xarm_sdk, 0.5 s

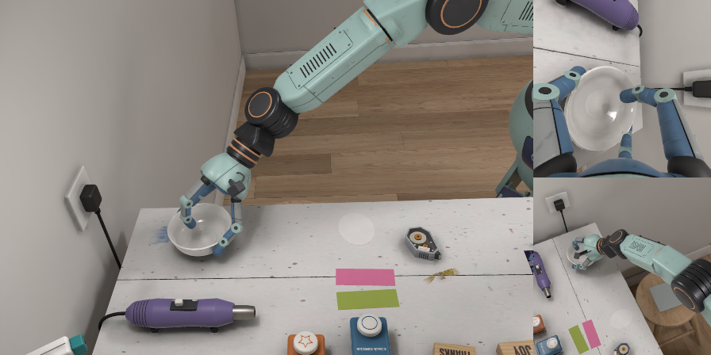R 745 -332 823, 79 -7 -61, 22 -89 40, 79, tips 0 -64 147, 4 3 134, -59 46 147. Camera 1051 315 1512, -46 -61 -65, -74 66 -9
arm.set_servo_cartesian([744.6, -331.5, 823.0, 147.1, -43.3, 37.9])
arm.set_gripper_position(475)
arm.move_thumb(0.0, -63.5, 147.0)
arm.move_index(4.3, 2.6, 134.0)
arm.move_middle(-58.6, 46.3, 147.2)

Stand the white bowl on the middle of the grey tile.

arm.set_servo_cartesian([744.1, -331.4, 827.6, 147.2, -43.2, 37.8])
arm.set_gripper_position(398)
arm.move_thumb(0.0, -37.5, 146.0)
arm.move_index(6.2, 3.8, 136.4)
arm.move_middle(-37.0, 10.2, 151.0)
